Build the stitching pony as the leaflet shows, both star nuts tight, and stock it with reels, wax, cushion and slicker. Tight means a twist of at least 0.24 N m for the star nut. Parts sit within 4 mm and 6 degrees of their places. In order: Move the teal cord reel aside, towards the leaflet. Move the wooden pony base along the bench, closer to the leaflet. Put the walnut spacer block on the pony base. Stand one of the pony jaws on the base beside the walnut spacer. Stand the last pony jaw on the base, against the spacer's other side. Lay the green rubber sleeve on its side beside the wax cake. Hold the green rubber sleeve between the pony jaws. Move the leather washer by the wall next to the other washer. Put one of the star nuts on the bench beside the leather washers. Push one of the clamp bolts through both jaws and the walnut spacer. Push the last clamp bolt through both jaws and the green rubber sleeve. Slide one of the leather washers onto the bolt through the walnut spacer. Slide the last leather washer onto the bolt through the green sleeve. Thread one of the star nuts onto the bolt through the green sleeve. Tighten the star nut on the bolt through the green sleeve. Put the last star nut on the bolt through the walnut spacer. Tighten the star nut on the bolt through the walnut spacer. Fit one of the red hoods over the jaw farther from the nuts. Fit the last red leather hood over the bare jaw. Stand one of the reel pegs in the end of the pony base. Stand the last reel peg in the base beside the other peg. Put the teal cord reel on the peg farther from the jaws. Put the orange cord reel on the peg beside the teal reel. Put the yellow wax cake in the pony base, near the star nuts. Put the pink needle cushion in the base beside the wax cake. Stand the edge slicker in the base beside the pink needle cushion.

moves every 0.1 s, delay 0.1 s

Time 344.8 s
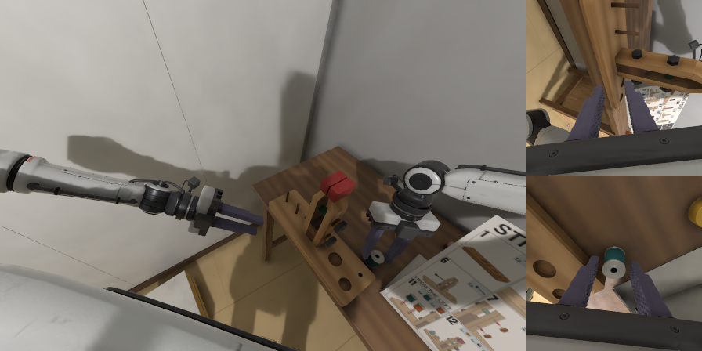C546 R582635297495596474598500480050e623537257 L500618312590544496544414525033e385540295 E515547

R500506500
hold
hold
R500500500501500500460
R500500500501500500460
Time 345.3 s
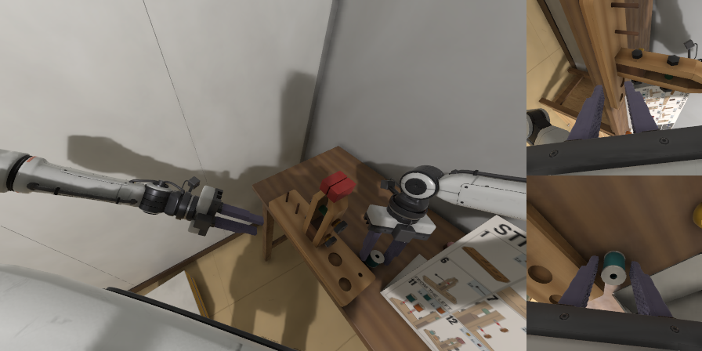C546 R582638297495596474598500480050e622539258 L500618312590544496544413525033e385540295 E515547

R500500500500500500460
R500500500500500500460
R500500500500500500490
R500500500500500500490
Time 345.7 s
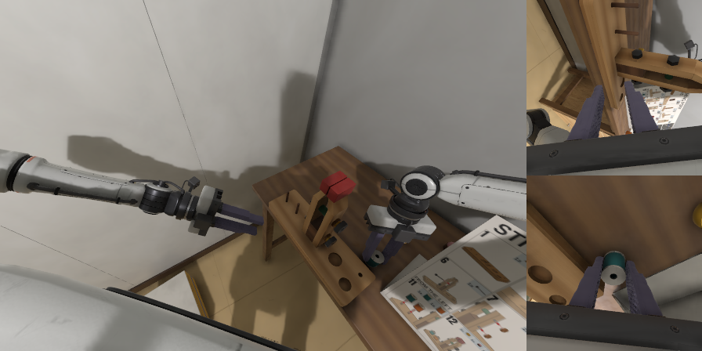C546 R582638297495597475598500480035e622539257 L500618312590544495544413525033e385540295 E515547

R500499500500500500490
R500494500
R499486502500501500500
R496474511500505500500e497487504
R491464522500510499500e492483510
